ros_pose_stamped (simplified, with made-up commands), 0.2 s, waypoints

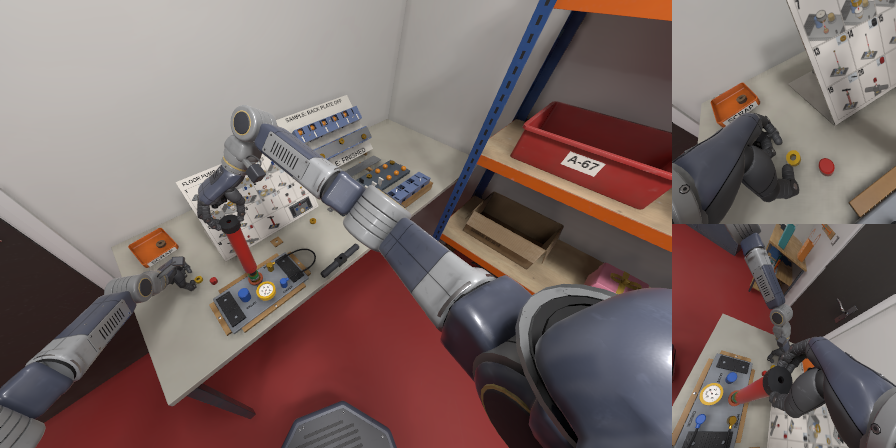R 583 94 1059, 0 1 -100, -11 99 1, 36, tips 16 22 124, 24 73 125, 5 73 125, -10 43 56, -22 42 50. L 647 287 783, 8 -33 -94, -97 -24 0, 20, tips 17 -22 106, 17 -71 107, 7 -43 74, -10 -40 66, -21 -39 60. Base. Camera 111 -23 1499, 64 -21 -74, -31 -95 0
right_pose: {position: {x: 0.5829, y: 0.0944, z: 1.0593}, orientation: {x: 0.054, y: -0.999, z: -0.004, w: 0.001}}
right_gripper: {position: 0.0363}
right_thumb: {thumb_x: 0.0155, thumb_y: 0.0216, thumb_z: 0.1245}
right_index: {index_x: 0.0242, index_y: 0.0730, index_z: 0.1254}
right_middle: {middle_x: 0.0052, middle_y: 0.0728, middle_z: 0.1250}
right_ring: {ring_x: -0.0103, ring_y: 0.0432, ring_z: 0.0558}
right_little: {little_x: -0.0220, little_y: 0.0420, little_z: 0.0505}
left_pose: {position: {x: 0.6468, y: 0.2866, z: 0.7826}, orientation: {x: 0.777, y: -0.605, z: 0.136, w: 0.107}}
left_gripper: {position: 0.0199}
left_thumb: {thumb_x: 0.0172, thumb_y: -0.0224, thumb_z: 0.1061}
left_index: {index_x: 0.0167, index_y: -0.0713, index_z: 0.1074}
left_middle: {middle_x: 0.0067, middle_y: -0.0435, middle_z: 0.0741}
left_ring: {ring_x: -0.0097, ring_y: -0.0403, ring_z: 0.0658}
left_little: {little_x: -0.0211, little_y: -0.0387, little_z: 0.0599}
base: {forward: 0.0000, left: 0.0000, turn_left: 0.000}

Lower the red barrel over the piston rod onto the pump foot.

right_pose: {position: {x: 0.5835, y: 0.0941, z: 1.0601}, orientation: {x: 0.054, y: -0.999, z: -0.004, w: 0.001}}
right_gripper: {position: 0.0214}
right_thumb: {thumb_x: 0.0195, thumb_y: 0.0576, thumb_z: 0.1122}
right_index: {index_x: 0.0219, index_y: 0.0534, index_z: 0.1200}
right_middle: {middle_x: 0.0058, middle_y: 0.0553, middle_z: 0.1186}
right_ring: {ring_x: -0.0106, ring_y: 0.0427, ring_z: 0.0556}
right_little: {little_x: -0.0216, little_y: 0.0420, little_z: 0.0504}
left_pose: {position: {x: 0.6465, y: 0.2867, z: 0.7828}, orientation: {x: 0.777, y: -0.605, z: 0.136, w: 0.107}}
left_gripper: {position: 0.0195}
left_thumb: {thumb_x: 0.0171, thumb_y: -0.0231, thumb_z: 0.1057}
left_index: {index_x: 0.0165, index_y: -0.0713, index_z: 0.1073}
left_middle: {middle_x: 0.0067, middle_y: -0.0435, middle_z: 0.0742}
left_ring: {ring_x: -0.0098, ring_y: -0.0404, ring_z: 0.0650}
left_little: {little_x: -0.0208, little_y: -0.0386, little_z: 0.0599}
base: {forward: 0.0001, left: 0.0000, turn_left: 0.000}
